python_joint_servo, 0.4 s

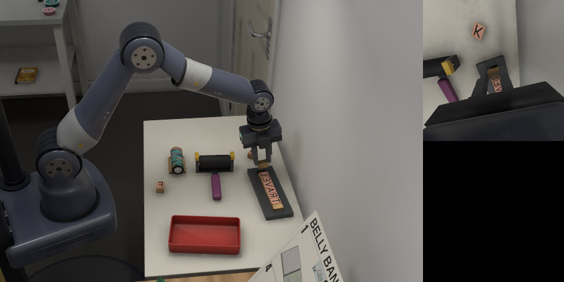R joints 16 44 71 0 58 91, 593 -150 63, 13 -3 -99, 95 -28 13, 27. Torso joints 416. Base. Camera -65 -1048 1000, 37 69 -62, 88 -47 1
arm.servo_j([0.275, 0.769, 1.236, 0.002, 1.005, 1.583])
arm.gripper.move(0.027)
torso.move(0.416)
base.move(0.000, 0.000, 0.000)

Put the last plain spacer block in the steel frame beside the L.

arm.servo_j([0.274, 0.777, 1.245, 0.002, 0.987, 1.579])
arm.gripper.move(0.016)
